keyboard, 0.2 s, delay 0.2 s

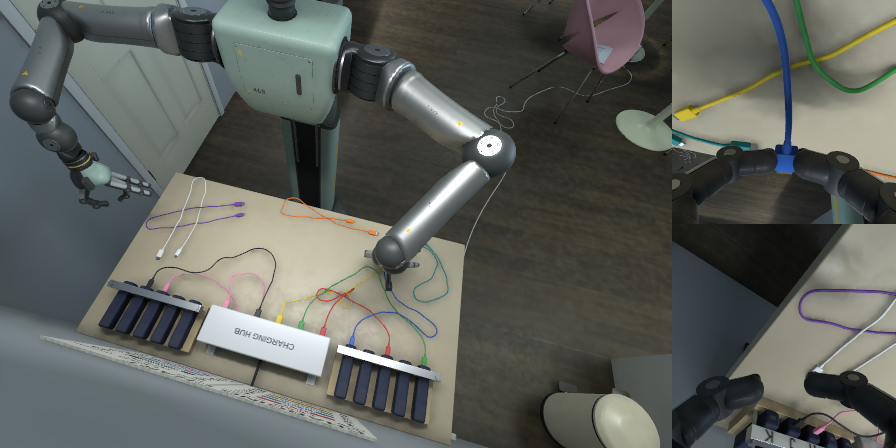R -634 827 487, 10 97 -22, 90 0 43, 26, tips 0 -23 129, 23 101 130, 0 21 130, -23 103 129. L 196 907 366, 10 91 41, -99 7 10, 10, tips 0 15 130, 23 -101 130, 0 -12 131, -23 -102 130. Base. Camera 966, 4 89 46, 100 -5 0

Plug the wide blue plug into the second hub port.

R> x1 L> x10
